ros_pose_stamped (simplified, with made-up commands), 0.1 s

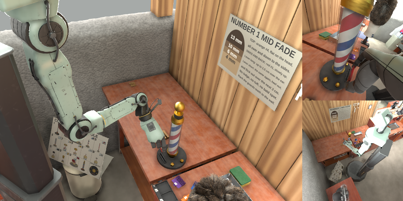R 433 -233 862, 21 -15 -97, -60 -80 -1, 36, tips 20 18 148, 20 92 150, 9 54 76, -13 52 67. Base. Camera -323 -575 1836, 68 37 -64, 51 -86 5
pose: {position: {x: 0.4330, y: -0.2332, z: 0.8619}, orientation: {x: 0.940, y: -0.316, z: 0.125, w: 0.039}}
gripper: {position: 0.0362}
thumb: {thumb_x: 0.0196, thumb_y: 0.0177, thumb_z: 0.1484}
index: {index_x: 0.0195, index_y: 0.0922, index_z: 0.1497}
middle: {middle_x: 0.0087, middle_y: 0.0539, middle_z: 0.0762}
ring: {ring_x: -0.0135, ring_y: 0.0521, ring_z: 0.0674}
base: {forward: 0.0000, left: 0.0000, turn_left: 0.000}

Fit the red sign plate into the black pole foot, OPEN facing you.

pose: {position: {x: 0.4213, y: -0.2570, z: 0.8476}, orientation: {x: 0.946, y: -0.294, z: 0.127, w: 0.039}}
gripper: {position: 0.0211}
thumb: {thumb_x: 0.0195, thumb_y: 0.0260, thumb_z: 0.1479}
index: {index_x: 0.0203, index_y: 0.0846, index_z: 0.1490}
middle: {middle_x: 0.0087, middle_y: 0.0540, middle_z: 0.0761}
ring: {ring_x: -0.0135, ring_y: 0.0522, ring_z: 0.0675}
